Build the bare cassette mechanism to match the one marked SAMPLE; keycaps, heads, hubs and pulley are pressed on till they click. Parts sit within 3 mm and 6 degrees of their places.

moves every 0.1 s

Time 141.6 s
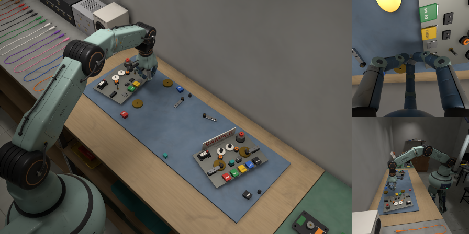C550 R470786546502600504486496599011t500488646i513507646m488507646e428695473

R463501518502546502500
R463504518502542502500
R466508517503537502500
R478513512502525502500
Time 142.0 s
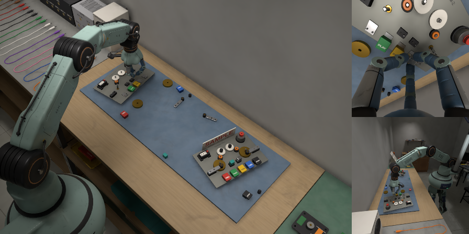C550 R454788554503600506547493588011t500488646i513507646m488507646e420695476

R491515505501513501500i487495493m513495493
R499510501
hold
hold
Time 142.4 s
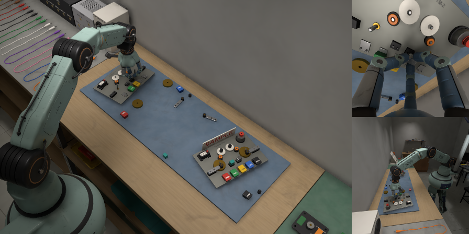C550 R452792556503600506557493582011t500488646i513507646m488507646e419697478

hold
hold
R500501499
R499502499499501501500
R498503499498502501500
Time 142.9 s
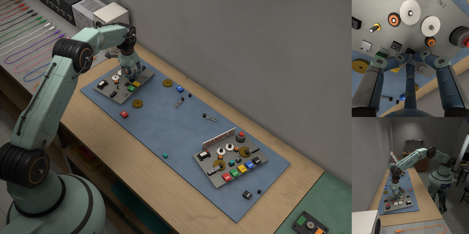C550 R452793555503600505558494581011t500488646i513507646m488507646e419697478

R498504499497502500500
R499504499497502500500
R500505499
R500505500
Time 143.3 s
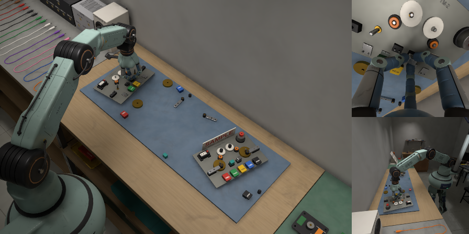C550 R451794555503600502560497580011t500489646i513507646m488507646e419700479

R500504500
R500504500
Rt500507496i486495492
hold
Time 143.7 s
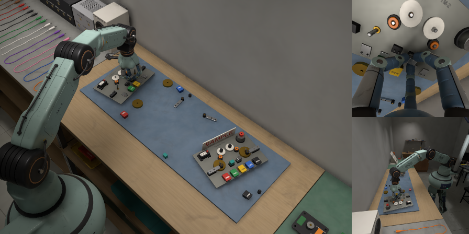C550 R451795555503600502560497580011t500489645i513507646m488507646e419701479

hold
R500502500t500512494i480491488m520491488
R500504500t500514492i477489485m523489485
R500506500
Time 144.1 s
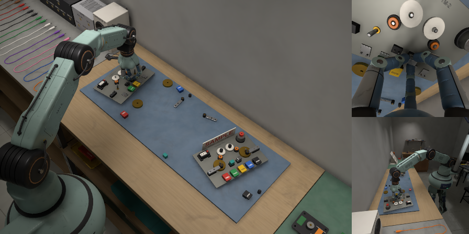C550 R451796555503600502560497580010t500490645i512507645m488507645e419701479

R500508500t500514492i477489485
R500510500
R500512500t500513493
R500514500
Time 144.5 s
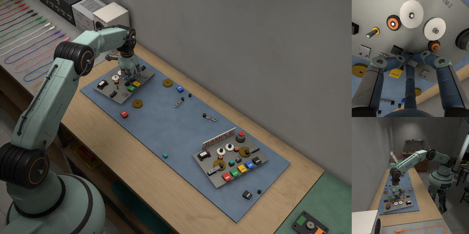C550 R451797555503600503560496580008t500490644i512506644m488506645e419701479

R500515500t500514492i479488487m521488486
R500515500
R501501501
hold
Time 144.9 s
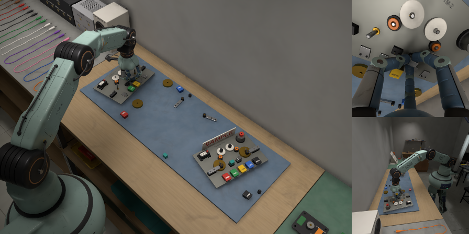C550 R451797555503600502560497580008t500491644i512504644m488505644e419701479

hold
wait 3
R500500501
hold
hold
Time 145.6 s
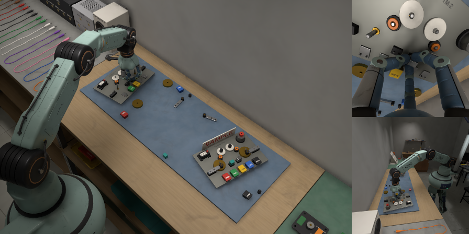C550 R451797555503600502560497580008t500490644i512504644m488504644e419702479

hold
R500500500
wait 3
Rt500511494i484493490m517493490
Rt500504498i494498497m506497497
Rt500499500i501500500m499500500
Rt500498500i502501500m498501500
hold
hold
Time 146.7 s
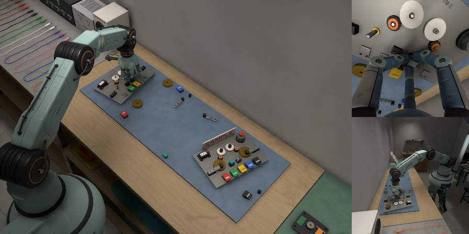C550 R451797555503600502560497580013t500488644i515505645m486506645e419701479

R500499500
R500494500
R501486498500501500500
R505476489500504500500
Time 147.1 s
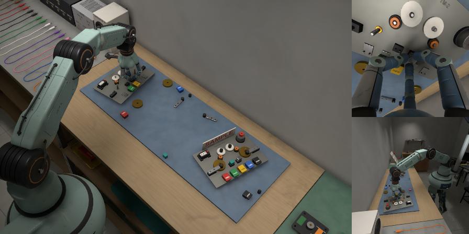C550 R452792554503600502561497579013t500488644i515506645m485506645e419699479

R510471476500508500500i499500500m502499500
R517481458500515501500t500497501i500501501m500501501
R523493443500522501500t500495501i500502501m499502501
R526499436500528501500t500495502i501503501m498503501
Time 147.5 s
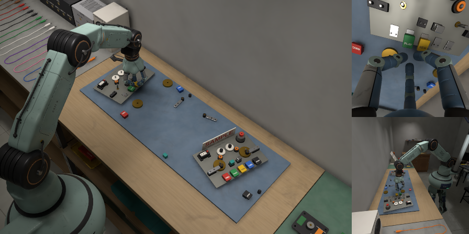C550 R460786534502600502579497561016t500485645i515507646m486507646e421682469

R526500436500531501500
R526500436499533501500t500498501i501502501m499502501
R526500435499535502500
R526500435499537502500
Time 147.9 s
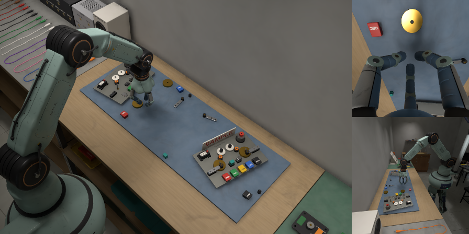C550 R470786509501600502598498521020t500482646i515509646m484509646e426669456

R526500435499537501500
R526499435499536500500
R526499435499535501500
R526500437499532501500
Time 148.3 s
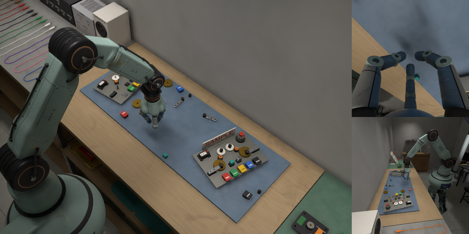C550 R482786478500600501592500461020t500482646i516509647m484509647e432662443

R526501436499530500500
R523505442499524500500
R520510451499519500500
R513516469499513500500
